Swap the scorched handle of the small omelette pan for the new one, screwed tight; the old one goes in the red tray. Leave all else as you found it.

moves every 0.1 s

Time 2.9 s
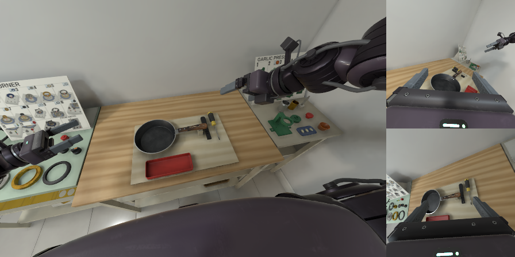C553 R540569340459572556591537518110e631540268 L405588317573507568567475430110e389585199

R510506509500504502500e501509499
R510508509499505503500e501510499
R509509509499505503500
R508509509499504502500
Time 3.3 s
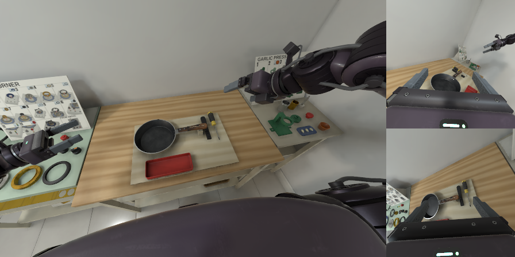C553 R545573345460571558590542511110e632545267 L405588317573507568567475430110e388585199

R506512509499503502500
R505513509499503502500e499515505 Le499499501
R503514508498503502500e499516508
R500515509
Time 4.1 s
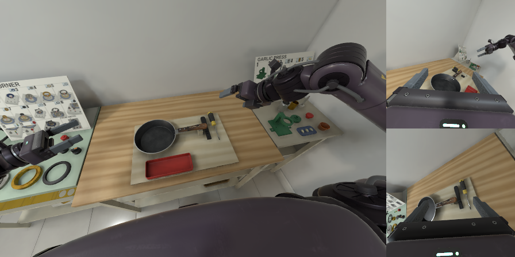C553 R543587353461573556590544505110e629556274 L405588317573507568567475430110e388585199

R490518504499498497500e492509517
R489518504499498497500e492506517
R489517504499498496500e492504518
R491516504500497494500e490502519
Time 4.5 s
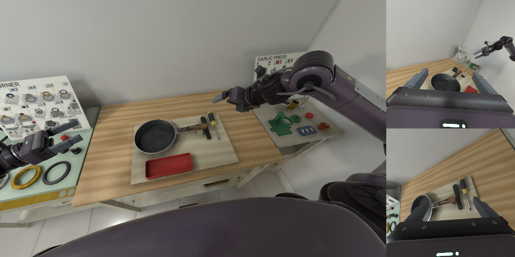C553 R539594355463576554591540507110e626558281 L405588317573507568567475430110e388585199

R491516503500496494500e491499517
R492516502500497493500e492498517
R494514502501497492500e491496517
R496513503501497492500e490494516
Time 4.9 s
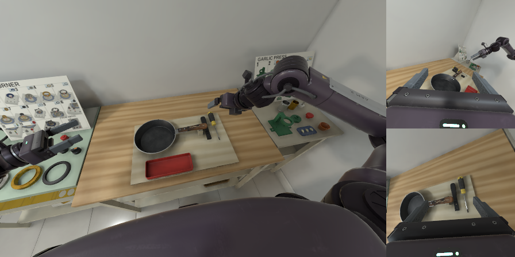C553 R535601356469579553595529512110e622557288 L406588317573507568567475430110e389585199

R498512504501497492500e490494515
R499511503502497492500e491493513
R501509503502498492500e493491512
R503507504502498492500e492491511
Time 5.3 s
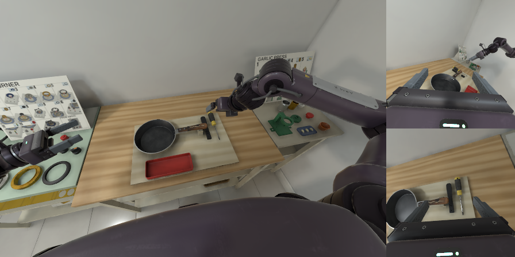C553 R534606359478582553597515517110e619554294 L406588317573507568567475430110e389585199

R504507504502498493500e492491508
R505506503502498493500e493491507
R505504503502499494500e496493508
R506503503501499495500e496495505
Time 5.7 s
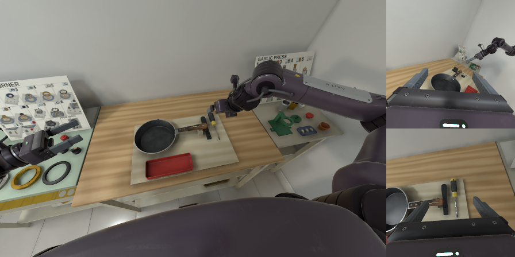C553 R536609361484582555598506519110e616550297 L406588317573507568567475430110e389585199

R505502502501499496500e497495504
R504502501501500497500e497496504
R503501501501500498500e498496504
Re499498502
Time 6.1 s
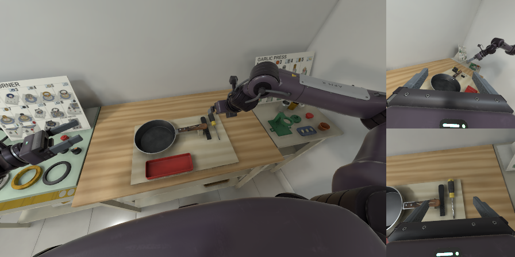C553 R537610362488582556598501520110e616548298 L406588317573507568567475430110e389585199

R501499499500500499500
hold
hold
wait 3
R502499498
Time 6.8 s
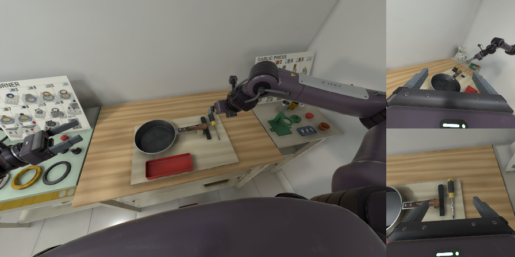C553 R538610362489582556598500520110e615548298 L406588317573507568567475430110e389585199

hold
hold
R500509503500500500460 L512496501492500501460
R499520508500500500460 L524494504482500502460
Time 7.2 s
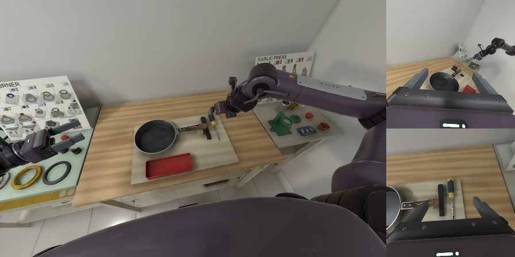C553 R538611362489582556598500520110e615548298 L408588318573510567567472431110e389585199

R499530513500500501460 L534491507473501503460
R498535516 L541488507468501504500
R498535515 L541488506468500505460
R498532513501500500460 L539489504470500504470
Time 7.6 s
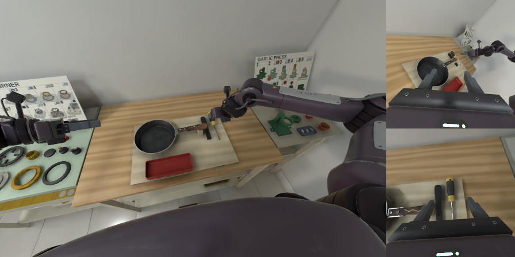C553 R536628369489582556598500520074e612554301 L426583321572546552569446452060e379572208

R498524510501500500464 L534490502473500503500
R499515506 L526491501477499503500
R500509503 L523491500479499503500e504415526
R501507502 L527490500479500502500e511431533
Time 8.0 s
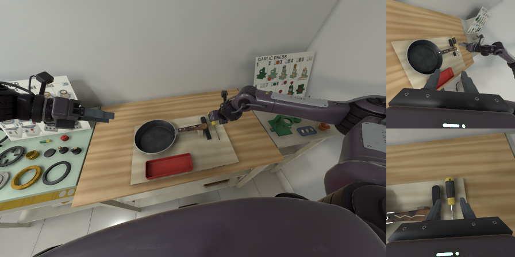C553 R536634372489582556598500520046e610557302 L437579322569565532572436474052e375535220

L534488502474501502500e519438547
R500501500e499499502 L537487503471501503500
Re498498502 L533489502475500502500
L523492500483500501500
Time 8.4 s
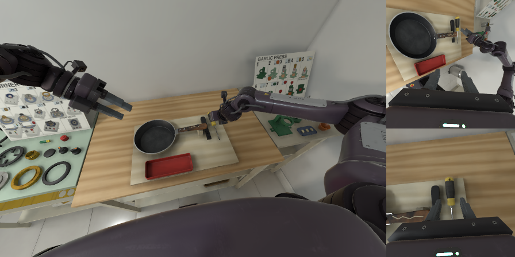C553 R535636372488582556598500520046e610557302 L451575323567574505574433499052e384513239

L510495498492500500500
L501498498498500500500
L498499498
hold
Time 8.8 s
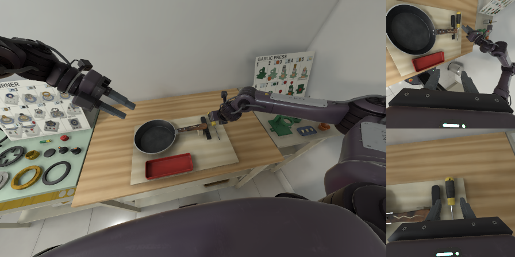C553 R536635372489582556598500520046e610557302 L453574324567575501575433502052e386511243

hold
hold
hold
R499499499 L500499498
hold
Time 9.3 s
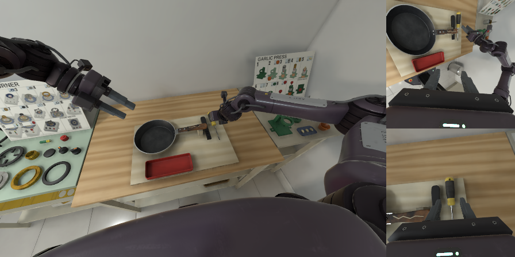C553 R535635372488582556598500520046e610557302 L453574324567575501575433502052e386511242

hold
L501499499
hold
R500505503
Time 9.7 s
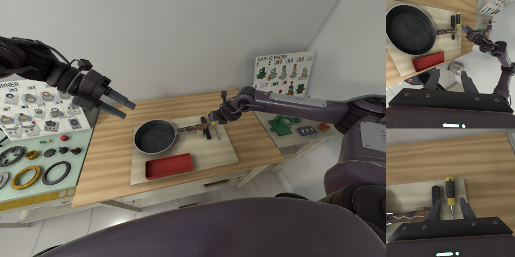C553 R535635372489582556598500520046e610557302 L453574324567575501575433502052e386511242

R499513507
R498520511
R498523514
R497522513501499500500
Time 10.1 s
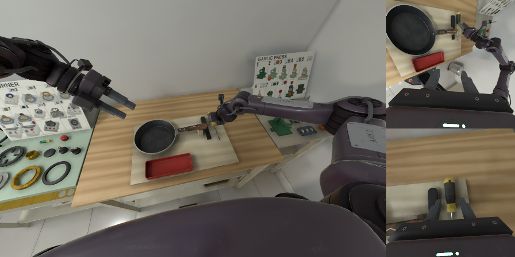C553 R534645378489582556598500520046e606560305 L453574324567575501575433502052e386511242

R498518510
R499513507 L500499498
R499509505
R499506504500500501500
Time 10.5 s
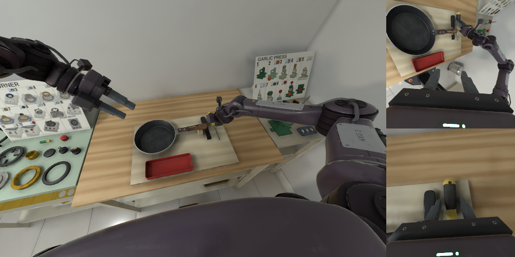C553 R533650382488582556598500521046e603563307 L453574323567575501575433502052e386511242

R499505503
R499503502
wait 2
R500499498500500500460
R501499499500500500460
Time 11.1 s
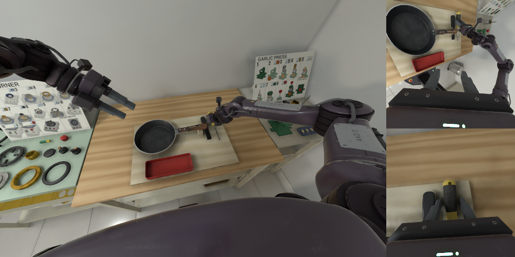C553 R533652383488582556598501521046e602564307 L453574323567575501575433502052e386511242

R501499499500500500460
hold
hold
R500500499500500500464
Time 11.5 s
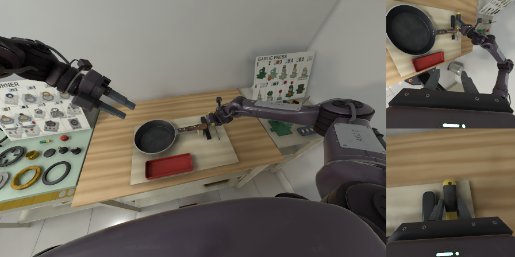C553 R533652383488582556598501521033e603564307 L453574323567575501575433502052e386511242

hold
hold
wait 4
R500488499
R499476498500499500500
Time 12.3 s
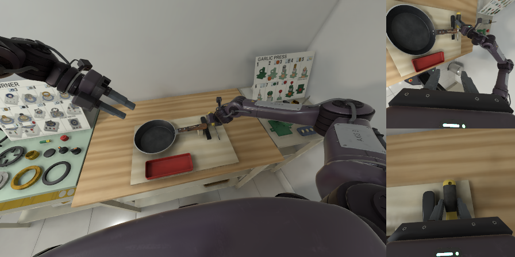C553 R533650382488582556598500521032e603563307 L453574323567575501575433502052e386511242

R494470493501494502500e508485497
R487471484500488505500e513487492
R476472472500478509500e520491484
R467474462501470512500 L502500499
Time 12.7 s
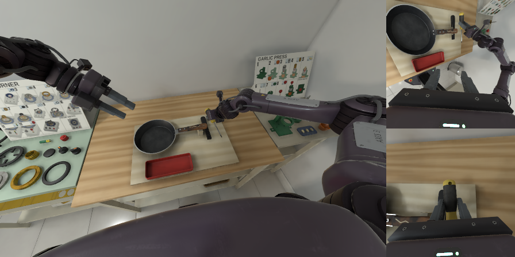C553 R527638376471580552592507539032e610558302 L453574323567575501575433502052e386511242

R464475458502466513500 L509506500
R464475456502466514500 L516512501
R465474456504467515500 L520514503
R465473457508470517500 L521515503
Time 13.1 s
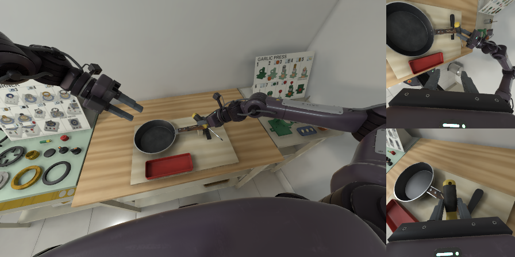C553 R511627357434569531558520579032e617557295 L459578325567575501575433502052e387512247

R465472457513473520500 L521515502
R465471456516475523500 L521515502
R467471457517477524500 L521515502
R469472459516479523500e496510503 L521515502
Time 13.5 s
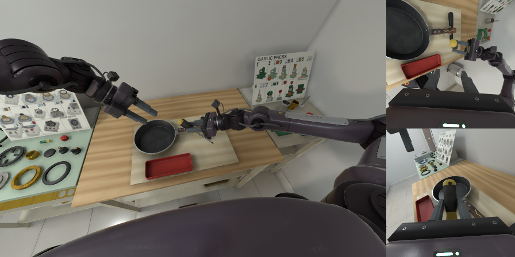C553 R498616341411542515523515596032e620560290 L467584326566575501575434502052e389513254

R476477466513483519500e493506508 L519513502
R484484476509488513500e493505508 L515511502
R492492487505493507500e495506505 L509506500
hold
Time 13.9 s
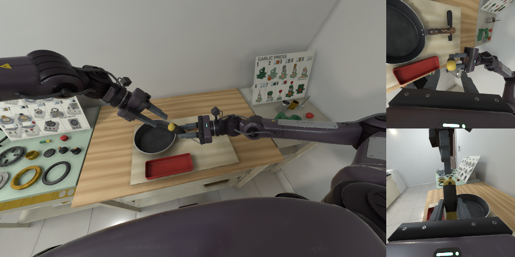C553 R489608328402517498498500600032e618562292 L475590327567575501575433502052e391514259

L500499498
hold
R500499499
hold
R499499499
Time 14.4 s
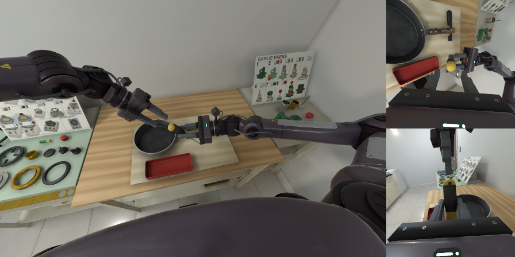C553 R489608328401517498497500600032e618562292 L475590327567575501575433502052e391514259

L499500499
hold
hold
hold
L507507499
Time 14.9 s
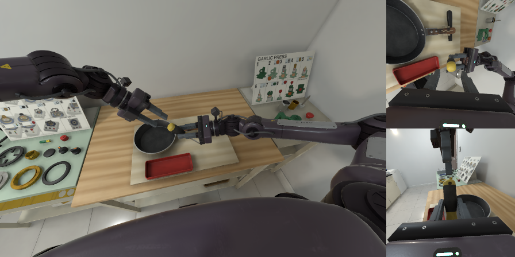C553 R489607328401517498497500600032e618562293 L475590327567575501575433502052e391514259

L515515499
R500499499 L519520499
L520522499501500500500
L521523499
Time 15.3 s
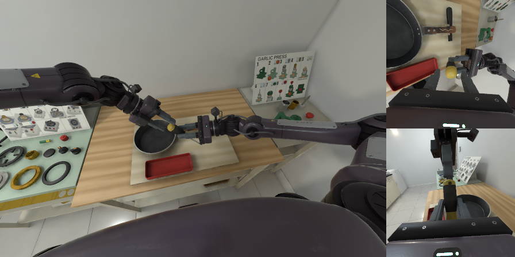C553 R489607328401517498498500600032e618562292 L482598328567575501575433502052e394516266

L521523499
L520521499
L517518499
L511512499e506510512
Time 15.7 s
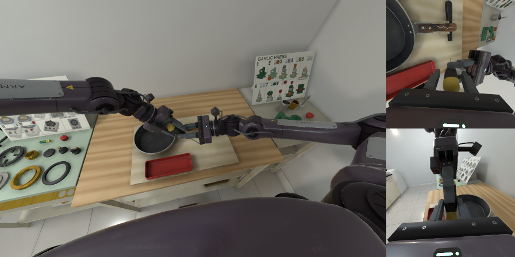C553 R489607328401517498498500600032e618562292 L490607328566575502575433501052e399519274

L506507499e501509507
hold
hold
hold
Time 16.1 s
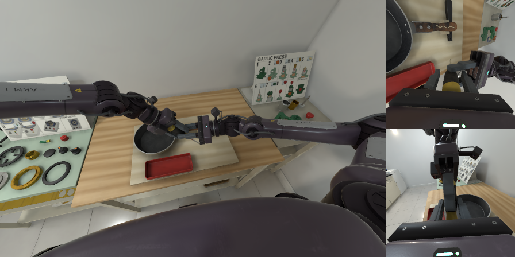C553 R489608328401517498497500600032e618562293 L493610328567575502575433501052e399522275

L500499499500500500460
L500499499500500500460
L500500499500500500460
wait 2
L499499499
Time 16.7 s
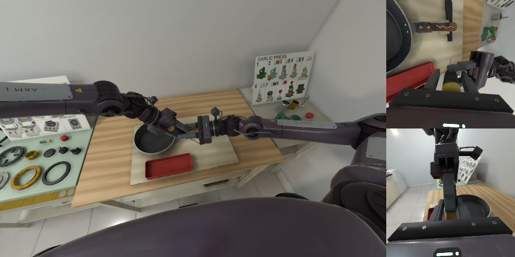C553 R489608328401517498497500600032e618562292 L493610328566575502575433502052e399522275

hold
L499499499501500500460
L500499498500500500465
hold
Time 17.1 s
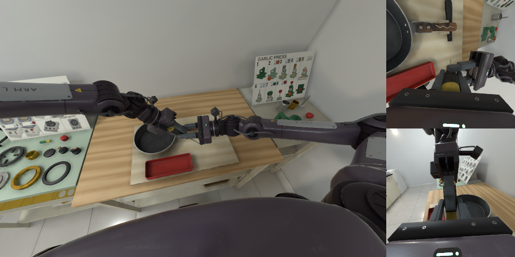C553 R488608327402517497497500600032e618562293 L493610328566575502575434502029e399522275

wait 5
R500499499500500500520
hold
L499500499
hold
hold
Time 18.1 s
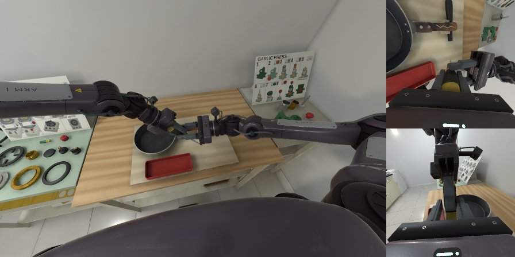C553 R489607328401517497497500600048e618562293 L493611328566575502575434502029e399522275

L500499499501500500500
R501499498
R511498499
R523496499
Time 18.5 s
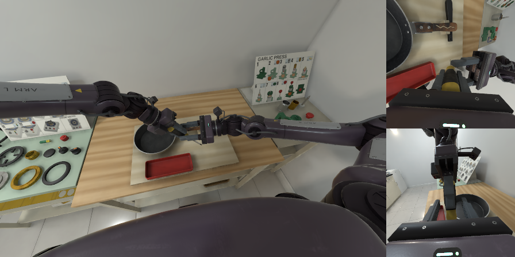C553 R492607328402517497497500600052e619561291 L493611328566575502575434501029e400522275

R534493500
R538493503 L500498499500500501500
R527496519 L500497502501502504500e501509505
R513502535500499499500 L499495505502505507500e499514507
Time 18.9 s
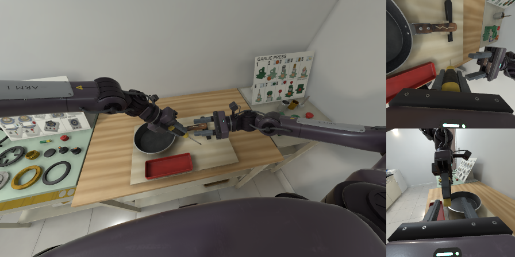C553 R505605334402517498497500600052e624557284 L493610329563578501578437499029e399523277

R505511541501498494500 L497497504e501510506
R503517536502497489500 Le501504503
R502511519501497492500
R501502504
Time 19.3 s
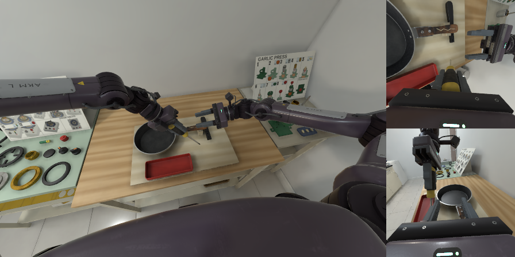C553 R507611346404527494493499600052e619558291 L493610329561579500579439497029e399525277

hold
hold
hold
hold
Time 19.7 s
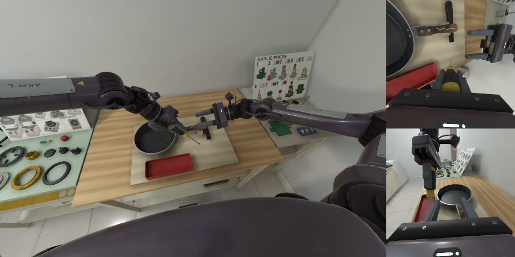C553 R507611346404527494493499600052e619558292 L493609329561579501579439497029e399526277

R498500499
R498500498 L499499499
hold
hold
hold
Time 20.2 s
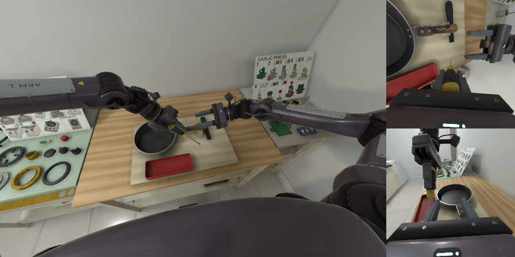C553 R507611346404527494493499600052e619558292 L493609329561579500579439497029e399526277

R502506505501499495500 L491492497
R504514511501497490500 L482484494
R506520515501495486500 L474478492
R508525517502495483500 L469477491
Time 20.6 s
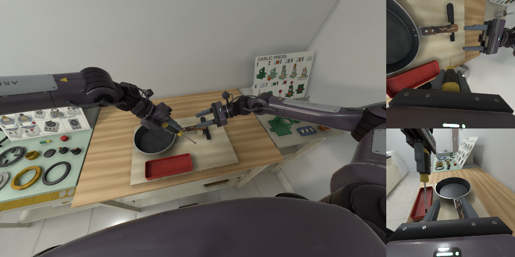C553 R509617351409539490489499599052e615556297 L486604328561579501579439497029e394523271

R510526519502495482500 L464479491
R510524518502495482500 L460482491e482498472
R508518515502495486500 L457484491e485495471
R505512510501497490500 L455486490e489491471
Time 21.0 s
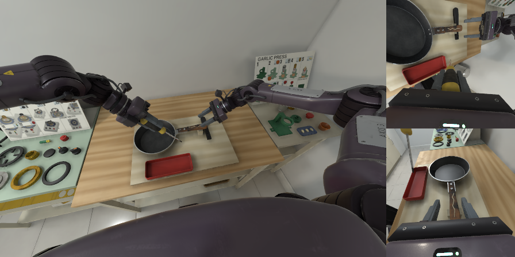C553 R513627359422561485481500598052e606552306 L469596324561579501579439497029e387520257

R503506504501499494500 L455486490
L455486490
R501499499 L455486491
L458488492
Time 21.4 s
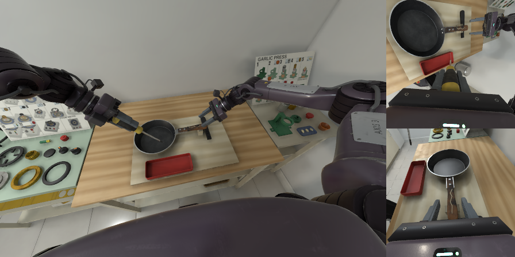C553 R514629360425565485480500598052e604551308 L449590320562579501579439497029e383519244

L467491494
L478493496
L489496497
hold
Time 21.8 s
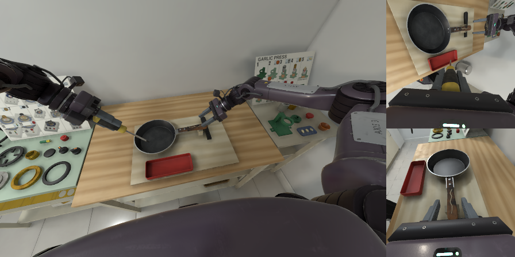C553 R514629360425565485480500598052e604551308 L439587319561579501579439497029e382518240

hold
hold
hold
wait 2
R501499498
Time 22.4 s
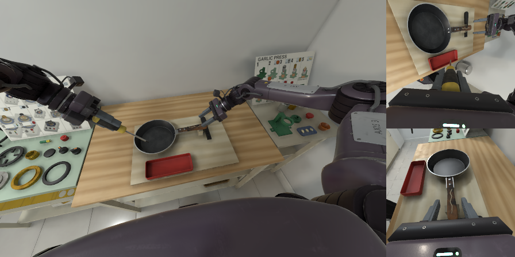C553 R514629360425565485480500598052e604551308 L439587319561579500579439497029e382518240

hold
R501499499
hold
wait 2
L496498498500498499500
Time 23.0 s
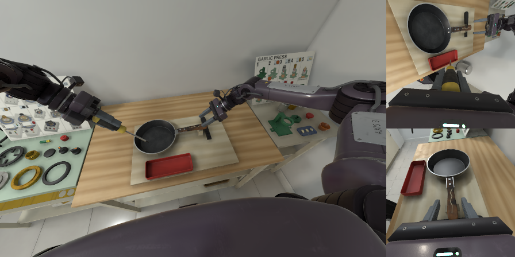C553 R514629360425565485480500598052e604551308 L439587318561579501579439497029e382518240

L489497498500496498500
L482497498500493496500
L477497498500490495500
L474498496500488493500e492515479
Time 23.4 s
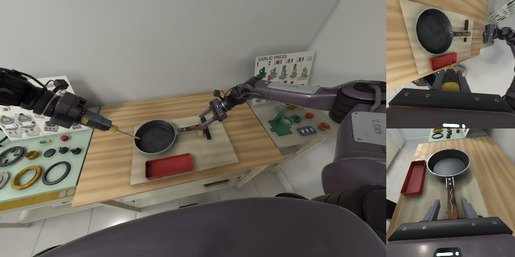C553 R514629360425565485480500598052e604551308 L430586318566575509575434507029e379522234

L473498495501487491500e492518474
L476501494502487490500e492524473
L482505495502487490500e493530476
L490508496502489489500e494533479
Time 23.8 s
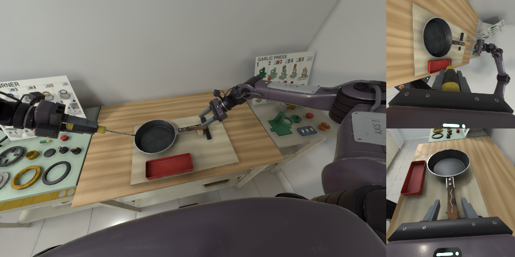C553 R514628360425565485480500598052e604551308 L421587317573563524561423518029e375534221

L498509497502491489500e496534483
L506508500503494490500e497533489
L512507501503497491500e499530494
L516506501502498492500e501533500
